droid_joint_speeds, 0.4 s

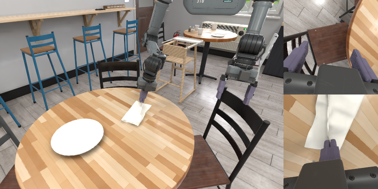R joints -8 19 -17 103 31 -88 -32, 389 -325 829, 10 -26 -96, 35 -89 28, 1. L joints 11 -5 -19 101 0 -95 19, 519 70 970, 29 -12 -95, -2 -99 11, 94. Torso joints 537. Base. Camera 1142 -162 1330, -83 -18 -52, -21 98 0

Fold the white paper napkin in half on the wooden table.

[0.30, 0.26, -0.67, -0.20, 0.57, -0.20, 0.59, 1.00, 0.00, 0.00, 0.00, 0.00, 0.00, 0.00, 0.00, 0.00, -0.001, 0.000, 0.000, 0.000]
